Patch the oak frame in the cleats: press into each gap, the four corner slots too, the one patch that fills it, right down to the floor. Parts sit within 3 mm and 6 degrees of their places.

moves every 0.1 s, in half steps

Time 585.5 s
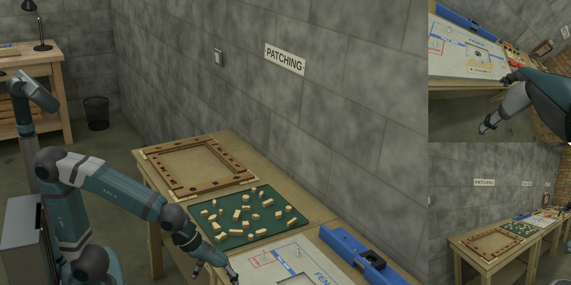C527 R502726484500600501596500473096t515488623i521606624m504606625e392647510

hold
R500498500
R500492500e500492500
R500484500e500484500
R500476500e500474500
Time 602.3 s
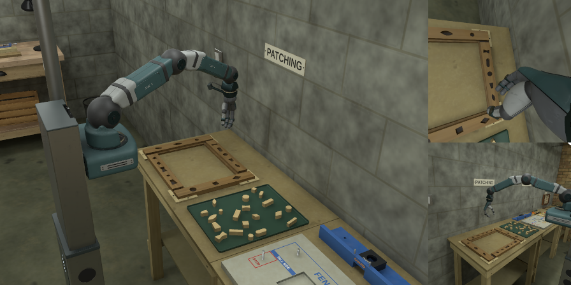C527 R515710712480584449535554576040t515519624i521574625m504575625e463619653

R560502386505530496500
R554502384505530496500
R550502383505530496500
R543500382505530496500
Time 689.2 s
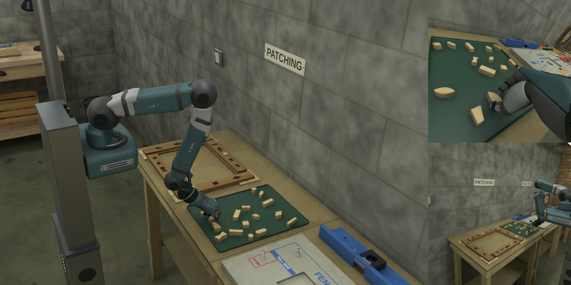C527 R500760603514593533591500459008t515530624i515563626m506544568e492628595

R503500502487484505500
R502500504481478506500
R502500504478474507500
R502500504478472507500
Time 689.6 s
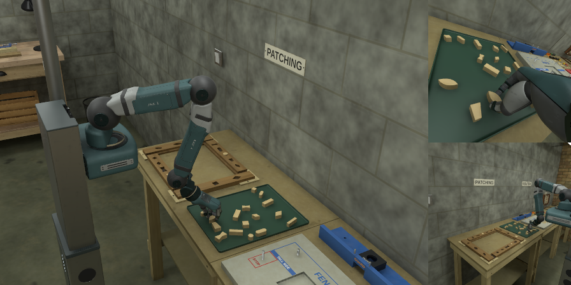C527 R500760603507597523596500473008t515530624i515563626m506544568e491625596

R502500504479470505500
R502500504479470502500
R501500506479470502500
R501500506479470502500
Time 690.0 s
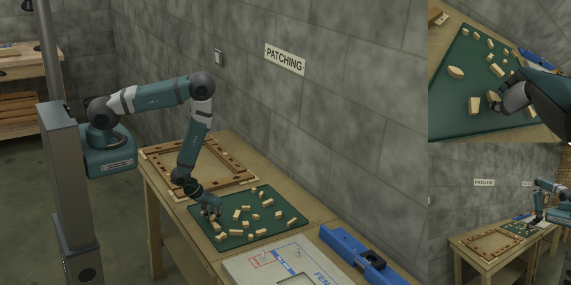C527 R500760603501600509600500494008t515530624i515563626m506544568e491622598

R499500504480470501500
R499500504481470499500
R499500504480470498500
R499502504481470496500
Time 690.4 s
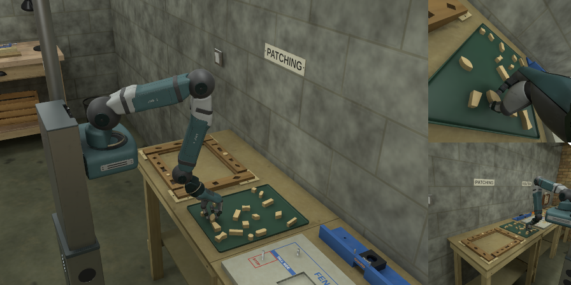C527 R500760604501600494599500515008t515530624i515563626m506544568e490621600

R499502504479470495500
R498502503479470495500
R498502503480470493500
R497502505480470493500
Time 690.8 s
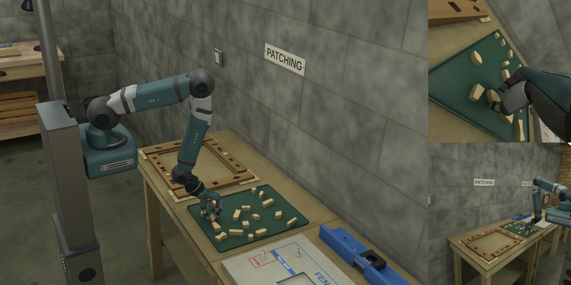C527 R500760604508598481593500536008t515530624i515563626m506544568e490622602

R497502505480470491500
R496502502481472489500
R496502502479472488500
R496502502479472485500
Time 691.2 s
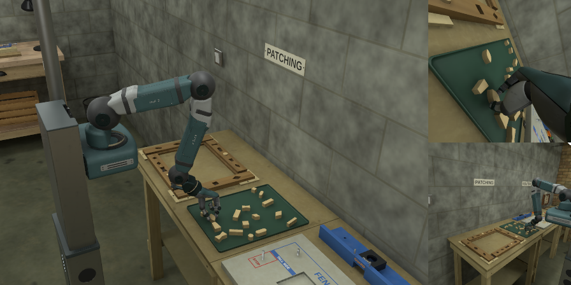C527 R500760604520593470584500555008t515530624i515563626m506544568e491625604

R495502504480472484500
R493504503478472482500
R494504501478474482500
R494504501479478481500
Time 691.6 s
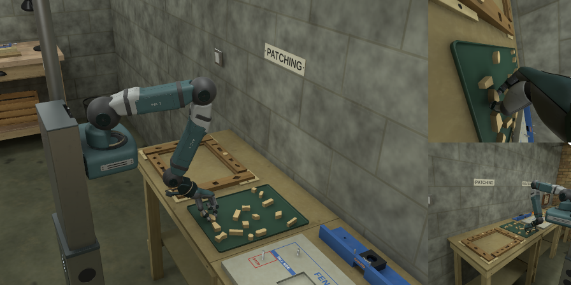C527 R500761604535586462573500569008t515530624i515563626m506544568e492631606

R497502500484484484500
R497502500491490489500
R500502500495494494500
hold
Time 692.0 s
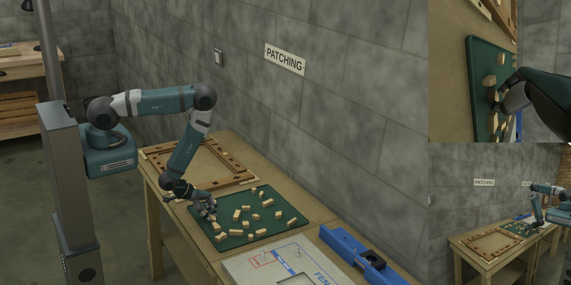C527 R500761604548578459565500576008t515530624i515563626m506544568e492636607

R500500500
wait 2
Rt500503499i500497499
Rt500501500i500499500
Rt500498500i500502500
Rt500496500i500504500
Rt500491500i500510500m500500502
